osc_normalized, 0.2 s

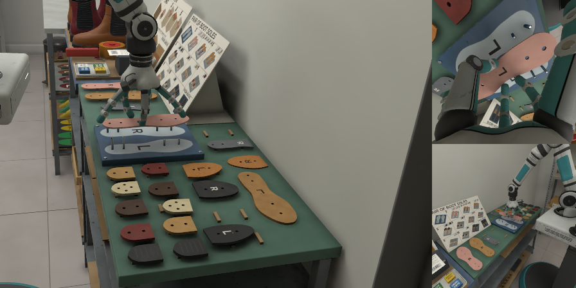R 462 88 95, 0 1 -100, -18 98 1, 47, tips 0 -29 148, 112 -36 129, 17 27 148, -18 28 148, -111 -36 129. Base. Camera 393 -1233 641, 19 89 -42, 98 -18 8

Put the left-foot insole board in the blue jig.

[0.033, -0.141, -0.018, 0.000, 0.000, 0.000, 0.59, 0.000, 0.000, 0.000, 0.000, 0.000, 0.000, 0.000, 0.000, 0.000, 0.000, 0.000, 0.000, 0.000, 0.000, 0.000, 0.000, 0.000, 0.000]
